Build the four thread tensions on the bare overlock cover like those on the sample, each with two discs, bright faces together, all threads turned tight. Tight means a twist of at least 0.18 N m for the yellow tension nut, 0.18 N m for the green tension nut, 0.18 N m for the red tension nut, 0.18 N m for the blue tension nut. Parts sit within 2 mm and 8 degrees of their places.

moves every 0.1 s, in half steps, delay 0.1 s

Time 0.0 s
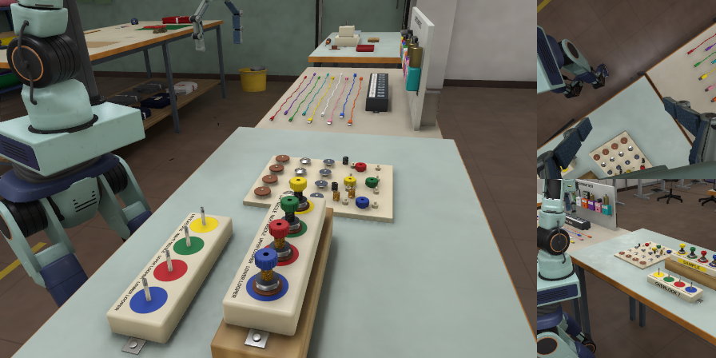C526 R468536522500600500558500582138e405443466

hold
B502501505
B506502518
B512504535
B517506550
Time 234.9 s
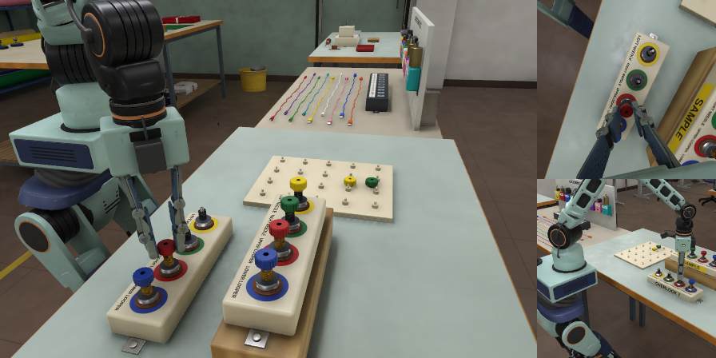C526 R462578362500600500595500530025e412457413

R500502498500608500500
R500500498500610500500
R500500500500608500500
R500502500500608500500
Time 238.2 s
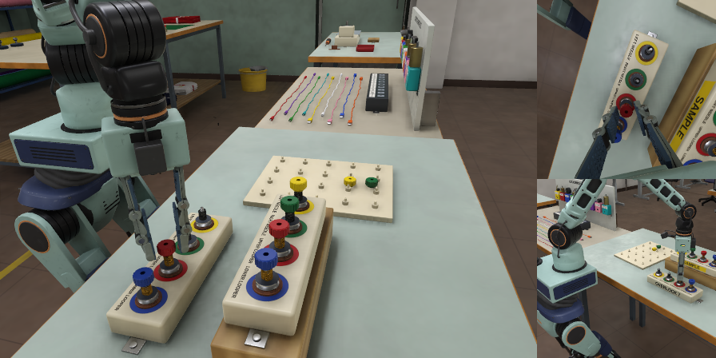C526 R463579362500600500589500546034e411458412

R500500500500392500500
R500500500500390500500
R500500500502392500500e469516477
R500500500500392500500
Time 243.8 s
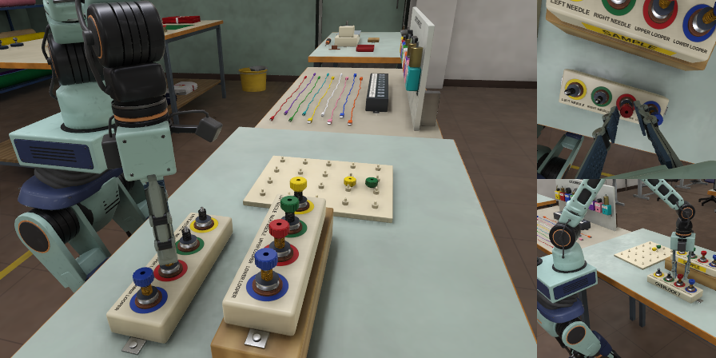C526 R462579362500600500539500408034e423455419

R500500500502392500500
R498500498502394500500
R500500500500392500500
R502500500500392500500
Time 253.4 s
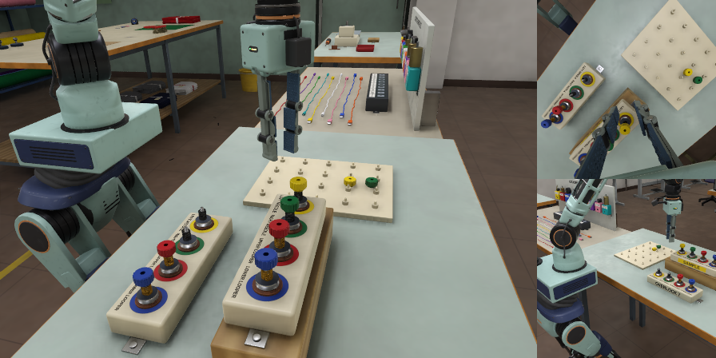C526 R506556396500600500571500570034e429455425

R543506535500464500500
R543506535500464498500e524518488
R544508533500464498500
R542510531502464500500
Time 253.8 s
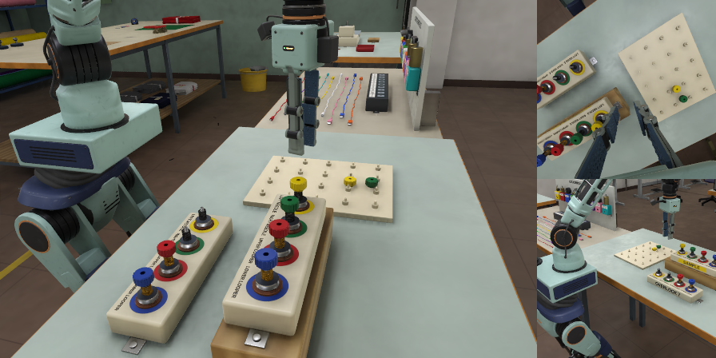C526 R516557404500600499549501587034e435459423

R542510533502464500500
R542510533500464500500
R542512533500464500500
R542514533500464498500
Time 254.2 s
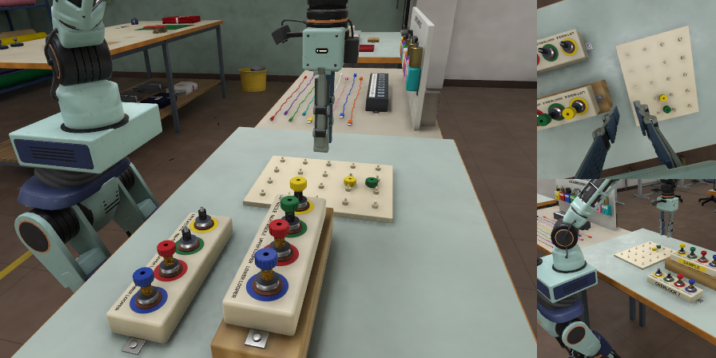C526 R525559410500600500526500597034e442464421

R542516533500464498500
R542516533500464500500
R542518531500464500500
R540520529500464498500
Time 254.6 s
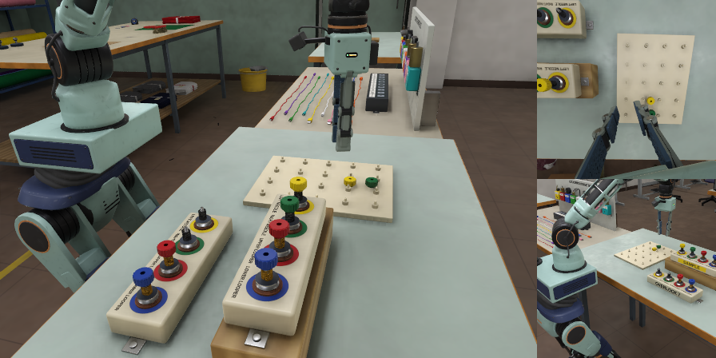C526 R535563419500600500495500600034e450470421

R540520531500464498500
R540524531500464500500
R540528531500464500500
R537530528500466498500
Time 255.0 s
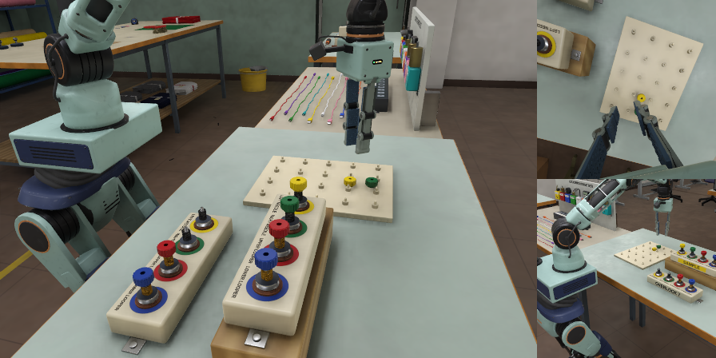C526 R544567425499600500467500594034e459477422

R535532526500464498500e531538501
R531538525500464500500
R528542519500464500500
R521546517500466498500
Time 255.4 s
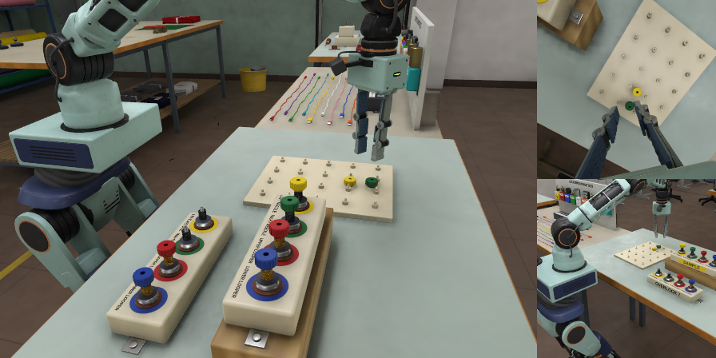C526 R552575431499600500443500582034e466486424

R514546512500470498500
R507540507500482500500
R505530503500494500500
R502514500
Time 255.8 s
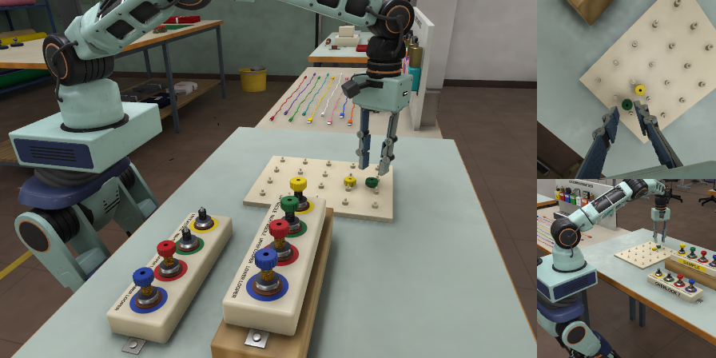C526 R555584434499600500426500568034e471493424

hold
hold
R498510500
R496518501502502498500
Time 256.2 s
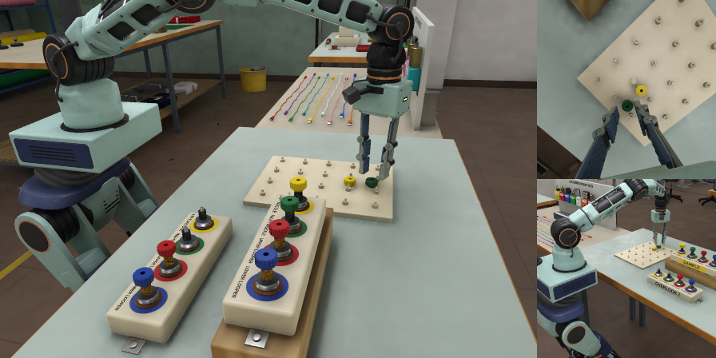C526 R555586434500600500426500567034e471493424

R496524501
R498522500
R500518502
R500510502
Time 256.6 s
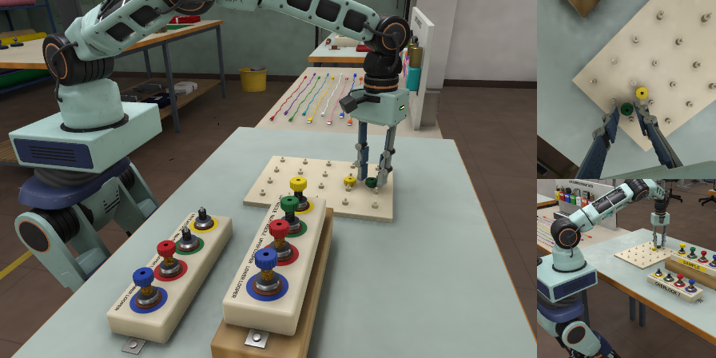C526 R555591434501600500427500568034e471494423

hold
hold
R500500500500500500466
hold
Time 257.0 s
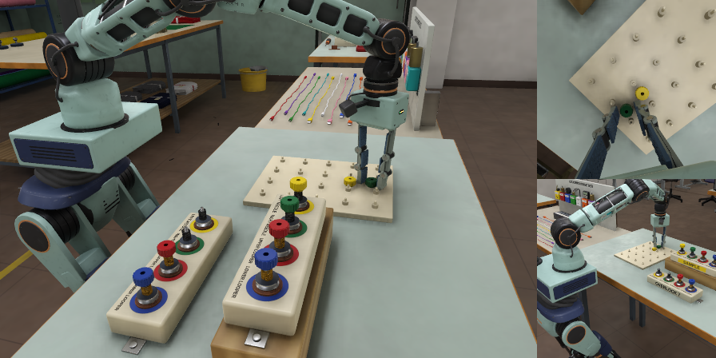C526 R555592435500600500427500568034e471495423

hold
hold
hold
hold
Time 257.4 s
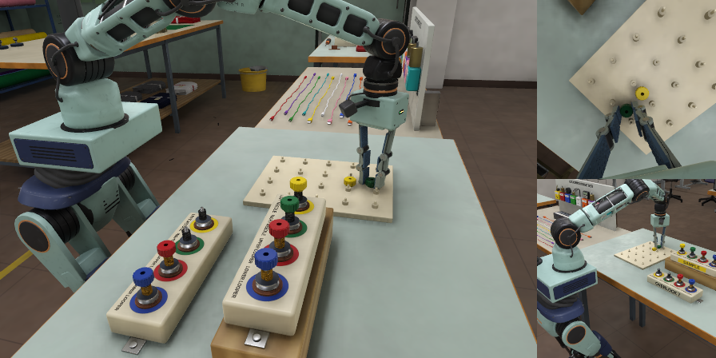C526 R555592434500600500427500568024e471495423

hold
hold
R500484500
R500464498500502500500
R491438494500508500500
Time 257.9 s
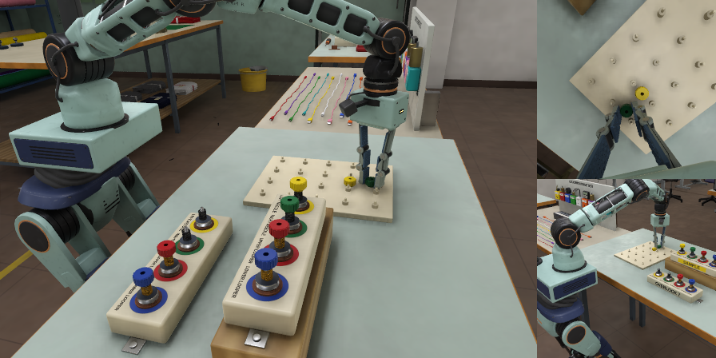C526 R555591435500600500427500568024e471494423

R479420487500516502500e473458495
R461414476500524502500e455446486
R442422462500526500500
R429436454500526500500
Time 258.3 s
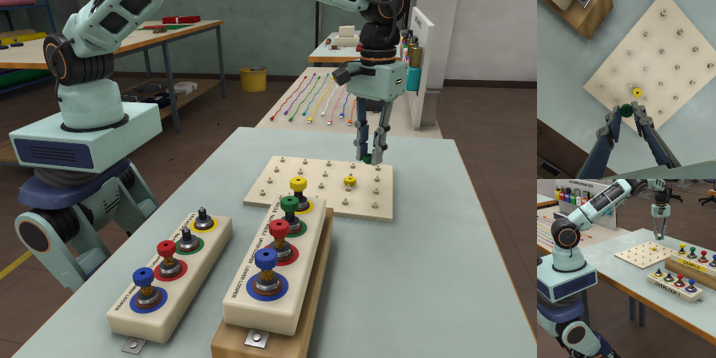C526 R550575432501600500435500576024e465485422

R420444449500528502500
R416454448501528504500
R415462446500526502500
R413470444500526502500
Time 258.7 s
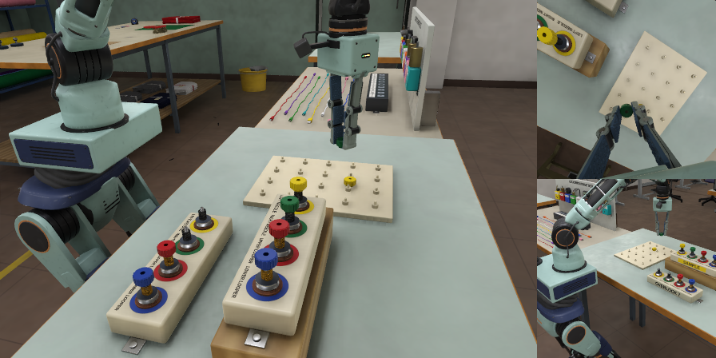C526 R533563421501600500452501588024e448469419

R411474443500526502500
R411480443500528502500e427462501
R411486443500528502500
R410492441500526502500
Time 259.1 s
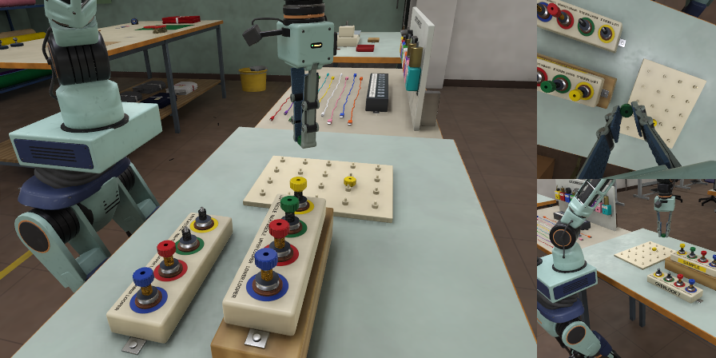C526 R514557408501600500471501596024e430459419

R408494441500526502500
R408500441500526502500
R411508443500526500500
R411516443500526500500
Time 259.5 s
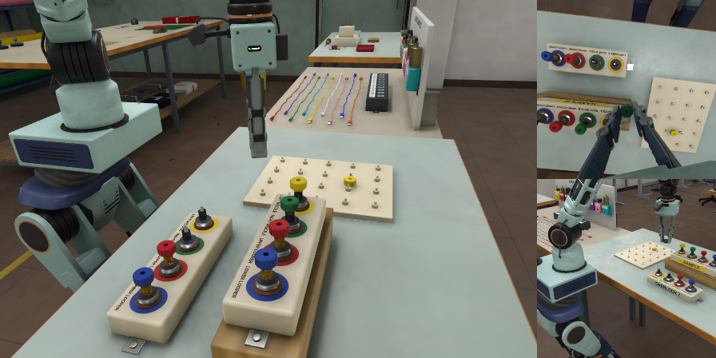C526 R496555397501600500489500599024e417452422

R413524444500526502500
R420540447500526502500
R426552452500526502500e476506482
R445560465498524500500e485512474
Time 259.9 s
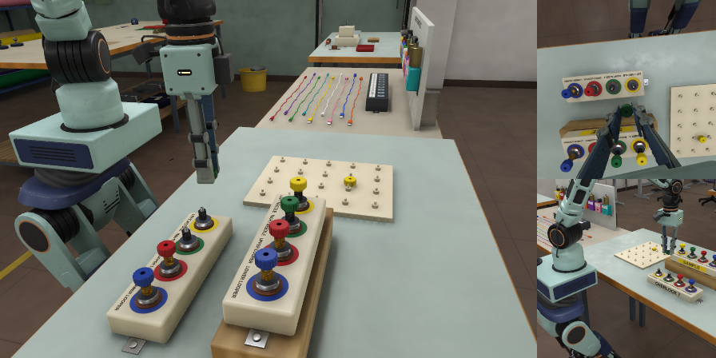C526 R474561383501600500512500599024e409450424

R470562479498518500500
R488550492
R498532498500502500500
R498514500
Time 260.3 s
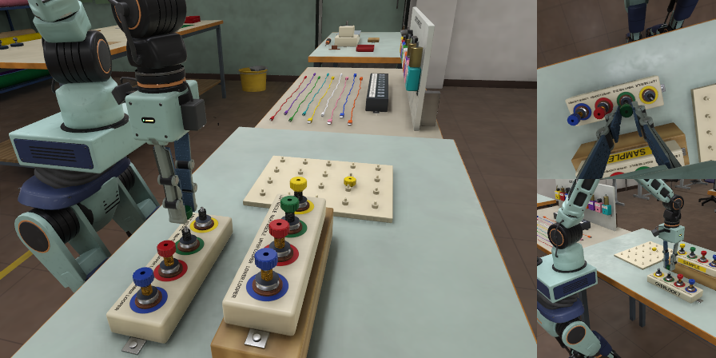C526 R466573377500600500525500597024e407453418

hold
R500500500
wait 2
R502502500
R502506498
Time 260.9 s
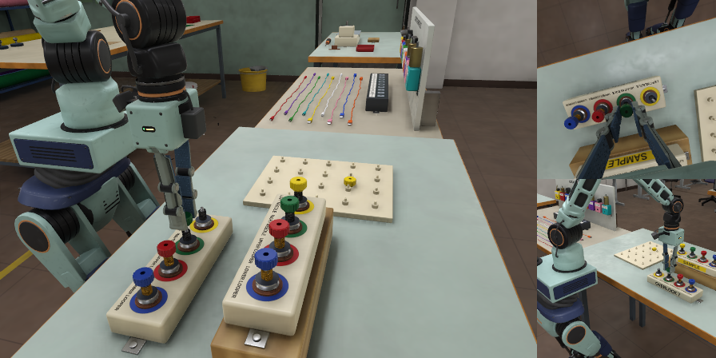C526 R466576377500600500525500597024e407454417

R500506498
R500504500
R500504500
R500504500
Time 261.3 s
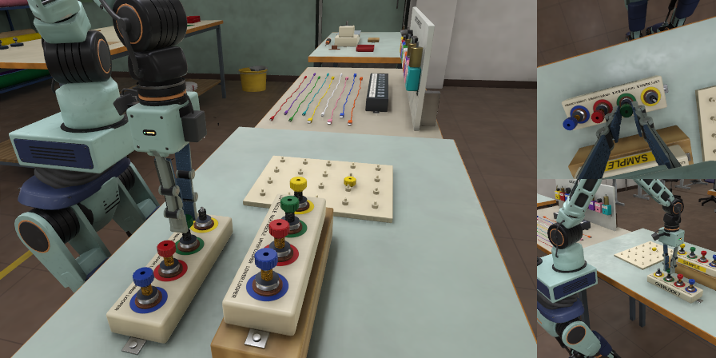C526 R466577377500600500525500597024e408454416

R500504500
R500500500
hold
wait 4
R500500500500512500500
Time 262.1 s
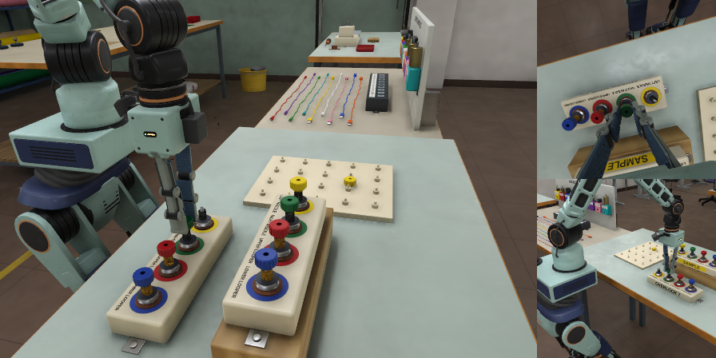C526 R466578377501600500525500597024e408454416

R500502500500528502500
R500502500500558502500
R500502500500588500500
R500502500500600500500
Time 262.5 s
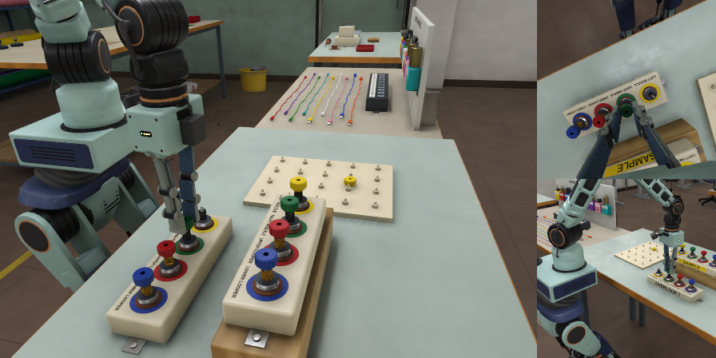C526 R466578377500600500547500588024e410454417

R500502500500600500500
R498502500500602500500e519496513
R498502498500602502500
R498502498500602502500
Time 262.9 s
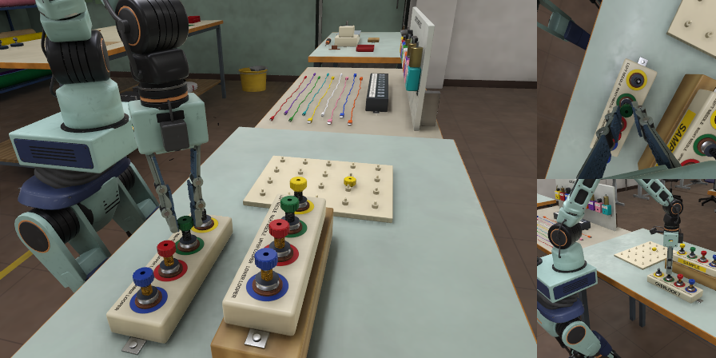C526 R466578377500600500595500530024e415452422

R498502498500602500500
R498502498500602500500
R498502498500602502500e516500509
R498502500500602502500
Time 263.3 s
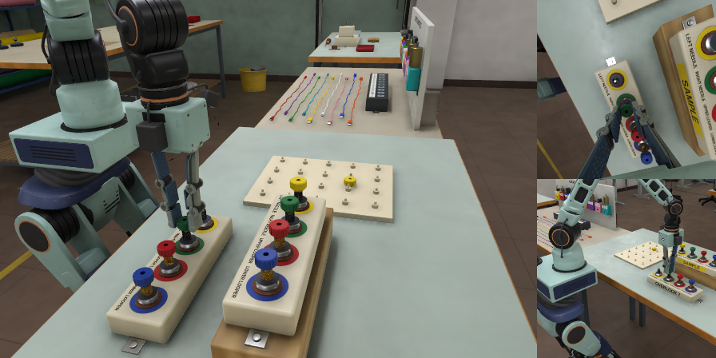C526 R466578377500600500589500455024e419451425

R498502500500602500500
R496502501500602502500
R496502501500602502500
R496502501500602500500
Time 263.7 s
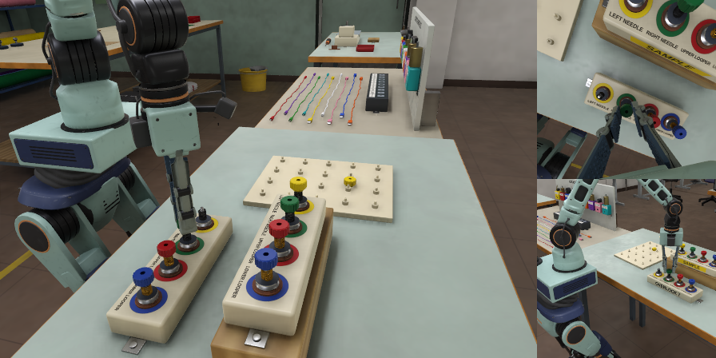C526 R467578377500600500533500405024e423451428

R496502501502602500500e514502508
R496502501502602502500
R496502501500594502510
R498502500500556502500
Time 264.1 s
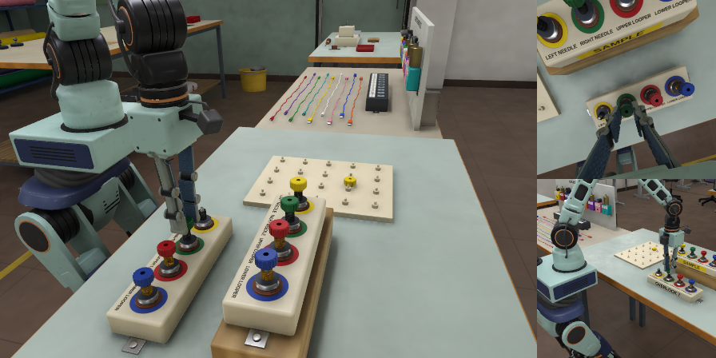C526 R467578377501600500457500410024e426451431

R502502500502506500500
R504502499502452500500
R500500502500410500500e483500485
R500500502500392500500
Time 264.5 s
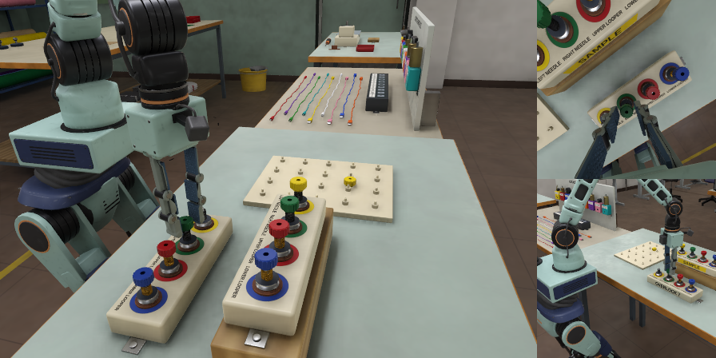C526 R467578377500600500449501414034e427451431

R500500500500392500500
R500500500500392500500
R500500500500392500500
R500500500500392500500e476502482
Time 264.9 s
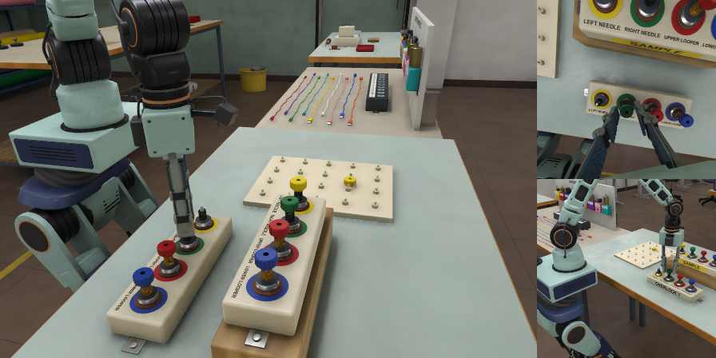C526 R467578377500600500528500404034e424451428

R500500498500392500500
R498500498500392500500
R500500500500392500500
R500500500500392500500
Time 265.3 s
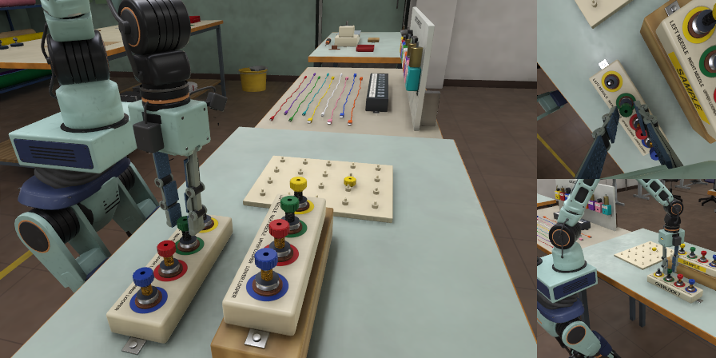C526 R467578377500600500590500456034e419452424

R500500500502392500500
R500500500502392500500e474506478
R500500500500390500500
R500500500500392500500
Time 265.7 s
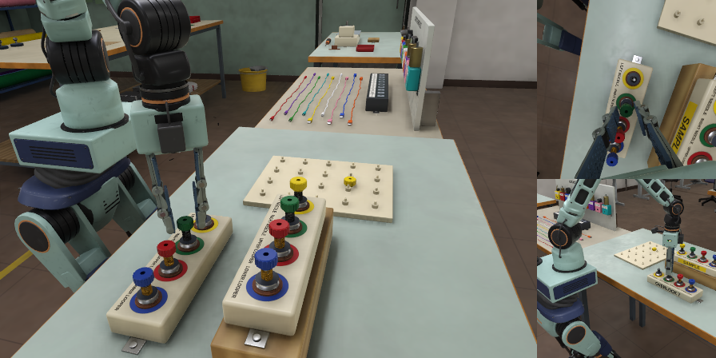C526 R467578377500600500593500536034e415453421

R500500500500394500500
R500500498500392500500e472510479
R500500500500390500500
R500500500500394500500
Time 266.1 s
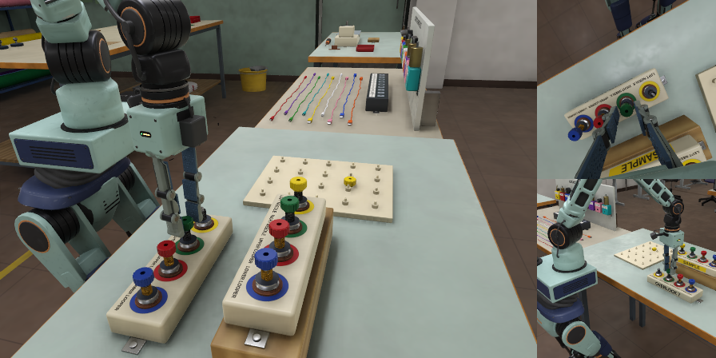C526 R467578377500600500536500593034e409454417

R500500500500394500500
R500500500500392500500e468516471
R500500500500392500500
R500500500500392500500
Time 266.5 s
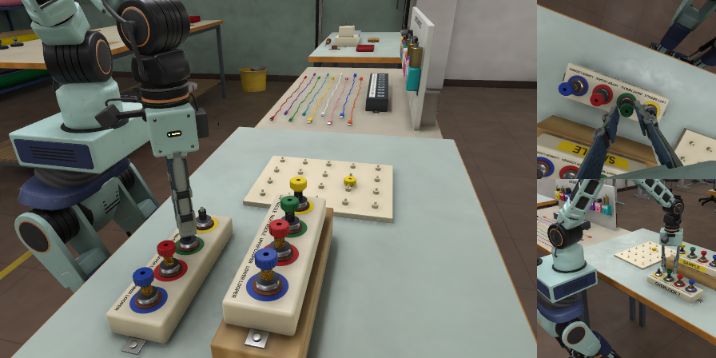C526 R467578377500600500456500590034e404457411

R500500500500394500500
R500500500500392500500
R500502500500392500500e466530467
R500502500500394500500
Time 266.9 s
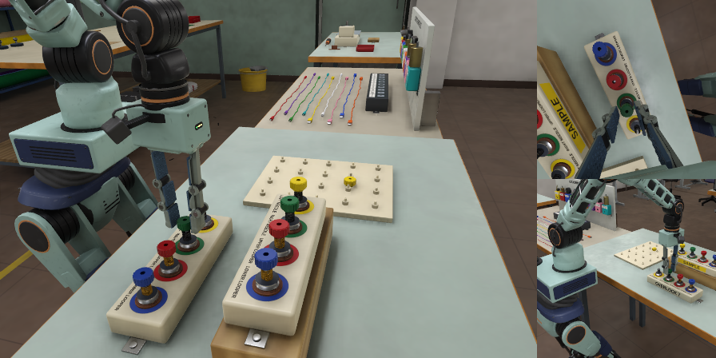C526 R467578377500600500404500528034e397461406

R500500498500400500488
R500500500500434500500
R500500500500480500500
R500500500500538500500
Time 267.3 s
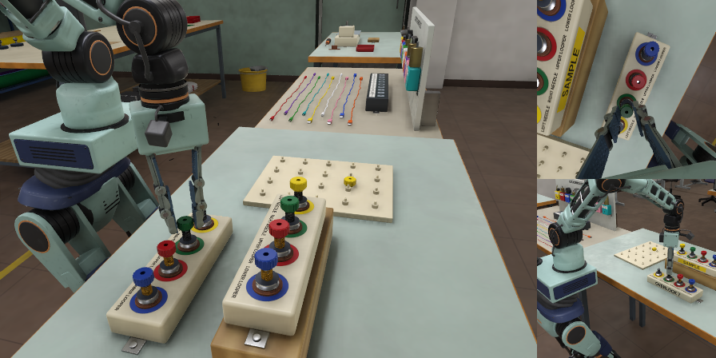C526 R467578377500600500408500461025e392467400

R500500500502586500500
R500500502500608500497e527472528
R500500502500610500497
R502500502500610500497
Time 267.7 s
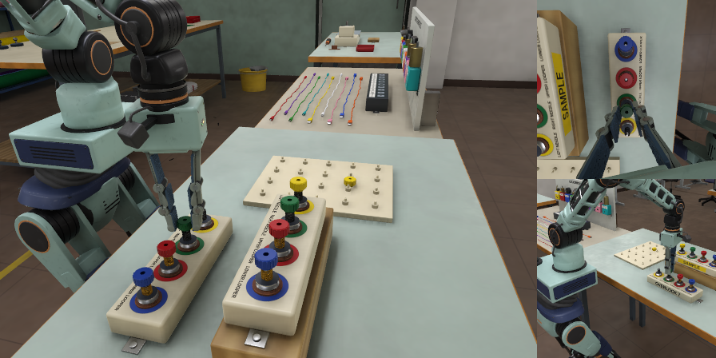C526 R466578377500600500401500511025e395463404

R502500502500608500497
R502500502500610500497
R502500502500608500497e529484523
R504500501500610500497
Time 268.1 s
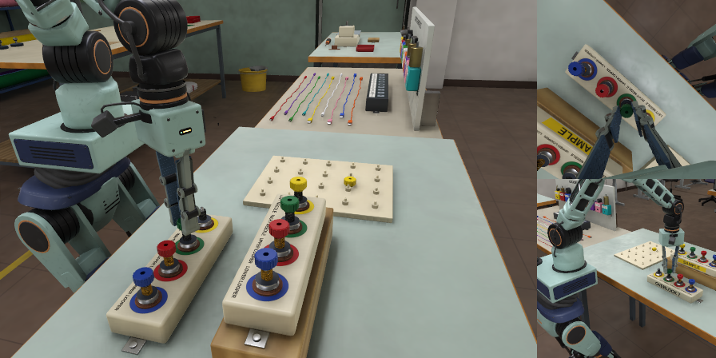C526 R466578377500600500442500581025e402458411

R504500501500610500497
R504500499500610500497
R504500499500610500497
R504500499500610500497e522492519
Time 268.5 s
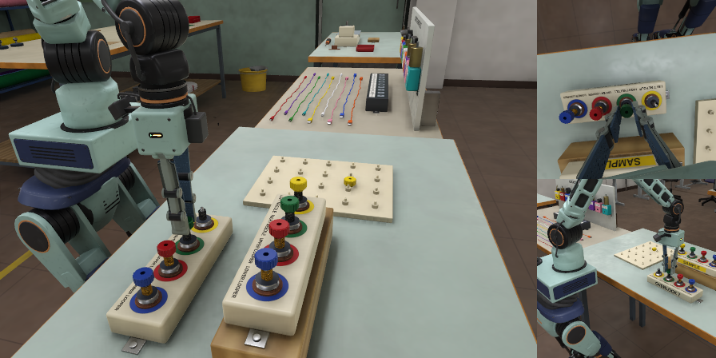C526 R466578377500600500521500598025e409454416

R504500499500608500497
R504500497500610500497
R504500497498610500497
R502500498498610500497
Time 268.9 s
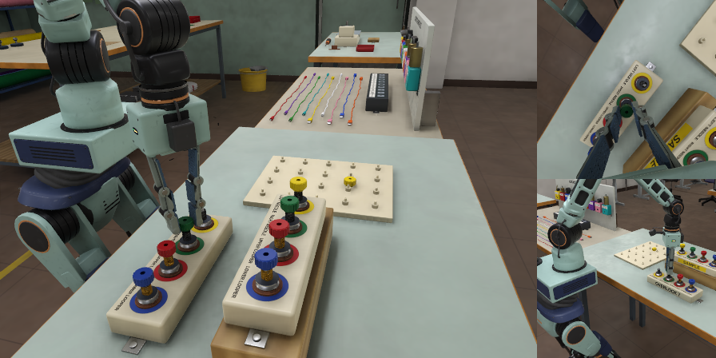C526 R466578377500600501587500549025e414453420

R502500498498610500500e517496513
R502500498500610500497
R502500498500610500497
R502500498498610500500
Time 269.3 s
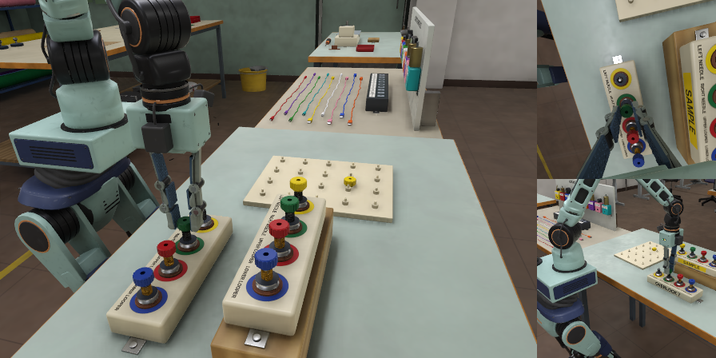C526 R467578377500600501595500469025e418452423

R500500498498610500500
R500500498500612500500
R500500498500608500500e514498512
R500500500498608500500
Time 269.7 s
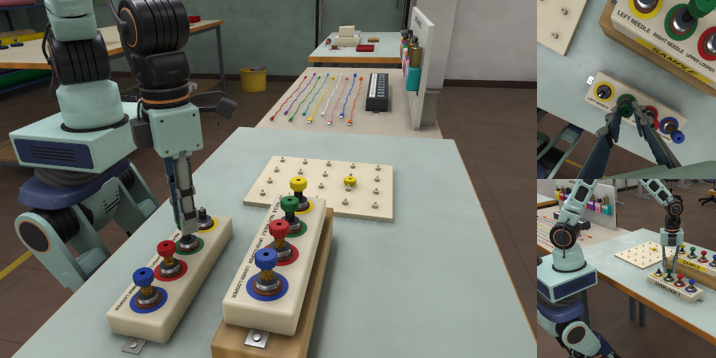C526 R467578377500600501539501408025e423451427

R500500500498610502500
R500500500500608502500
R498500500500602500500
R498500502500564500500
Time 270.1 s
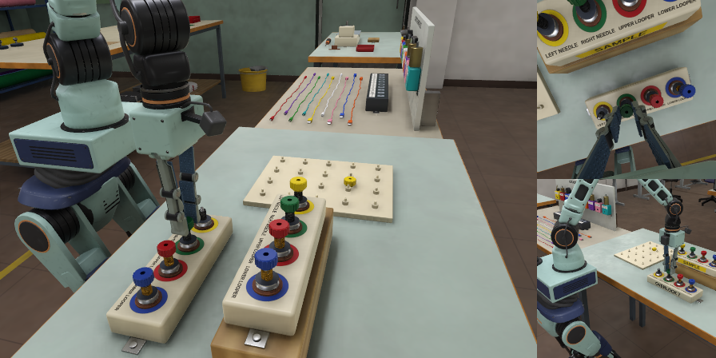C526 R467578377500600500458500409025e427451430

hold
hold
hold
R500502502500496500509
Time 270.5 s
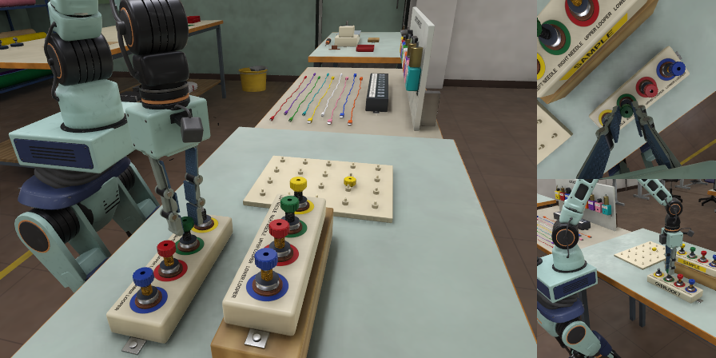C526 R467578377500600500434500425025e429451432

R500502502500484500500e493500493
R500502502500446500500
R500500498500410500500
R500500500500394500500
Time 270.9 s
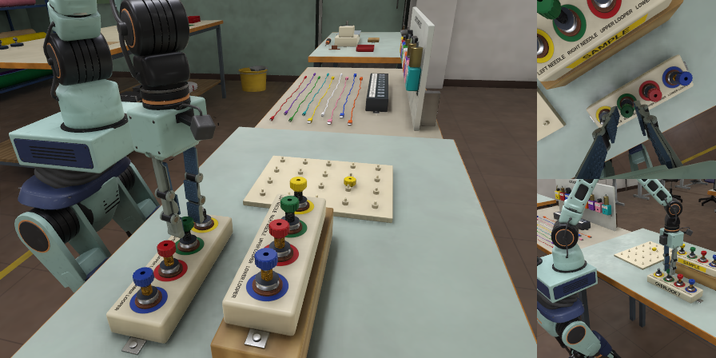C526 R467578377500600500449500414034e427451431

R500500500500392500500
R500500500500392500500e477502484
R500500500500394500500
R500500498500392500500
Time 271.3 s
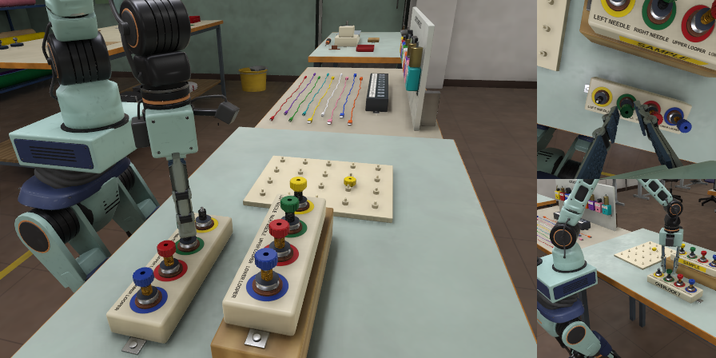C526 R467578377500600500538500407034e423451428

R500500500500392500500
R500500500500392500500
R500500500500390500500e478504480
R500500500502390500500
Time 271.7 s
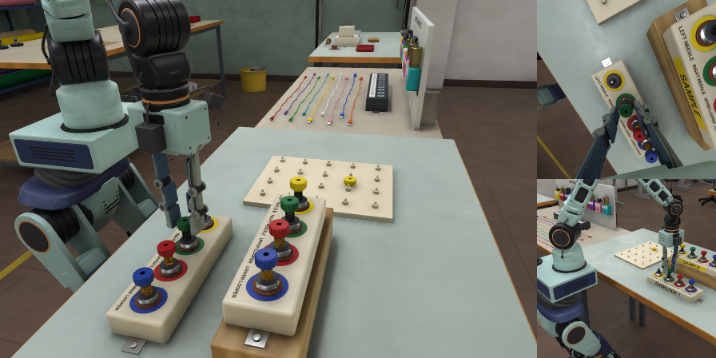C526 R467578377500600499594500465034e419452425

R500500500502392500500
R500500500500392500500
R500500500500392500500
R500500500500392500500e474508480
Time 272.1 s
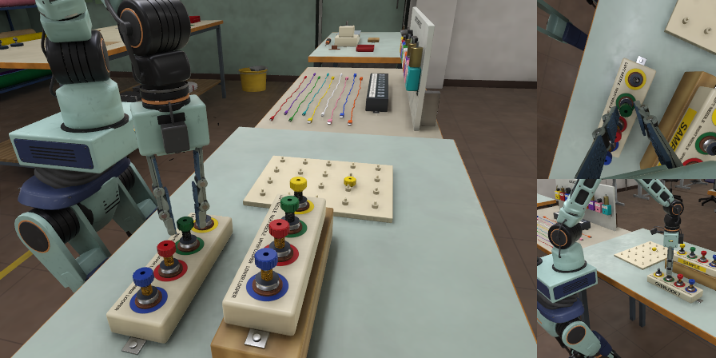C526 R467578377500600500589500546034e415453421

R500500500500392500500
R498500500500392500500
R500500500500392500500
R500500500500394500500e471512475
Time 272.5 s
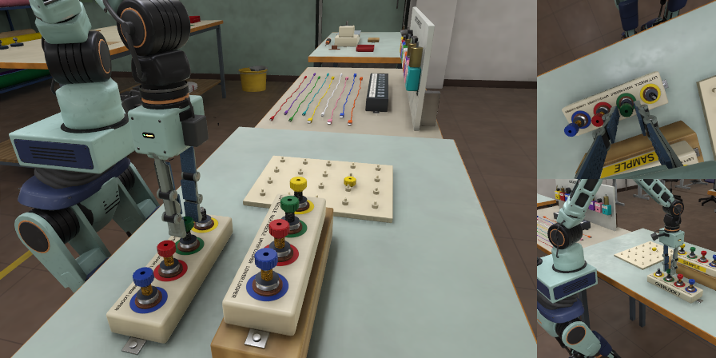C526 R467578377500600500527500596034e410454417

R500500500500392500500
R500500500500392500500
R502500500500392500500
R500500498500394500500e468520471
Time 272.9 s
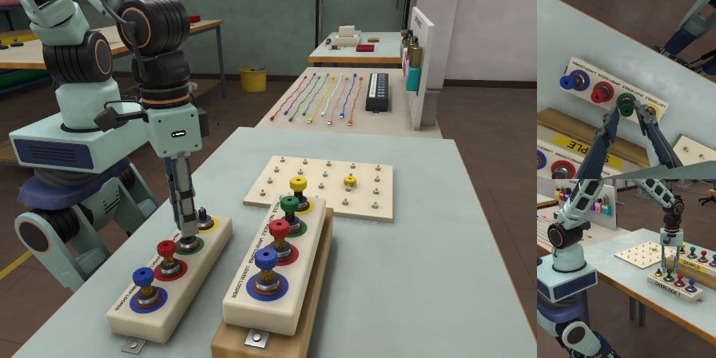C526 R467578377500600500447500585034e404457411

R498500498500392500500
R498500500500392500500
R502500502500394500500
R500500500500394500500e468532467
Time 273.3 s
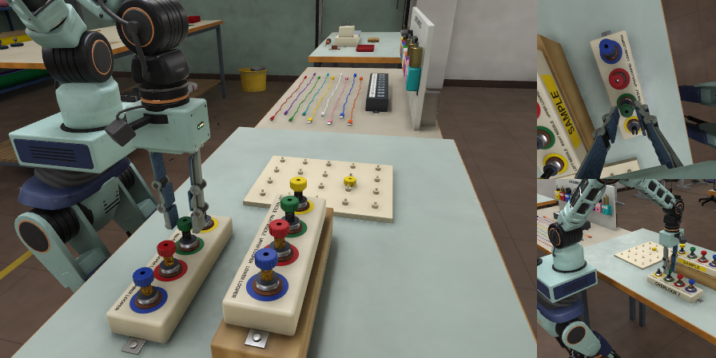C526 R466578377500600500402500518034e397462405

R500500498500398500488
R500502500500432500500
R500502500500480500500
R500500502500540500500
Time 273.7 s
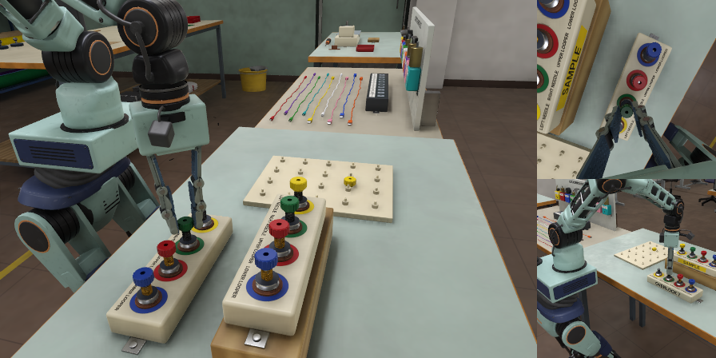C526 R467578377500600500409500459025e392468399

R500500502502586500500
R500500502500606500500
R500500502500612500500e528472530
R502500502500608500500
